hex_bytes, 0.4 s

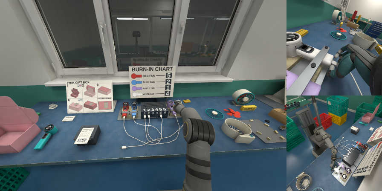R 355 574 612, 3 87 49, 100 -3 -2, 15, tips 12 20 90, 14 60 91, 6 36 58. Base. Camera 618, 0 53 85, 100 0 0

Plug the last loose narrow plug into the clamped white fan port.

8218136EC800800800D888208068008037CC80380080082B800800800
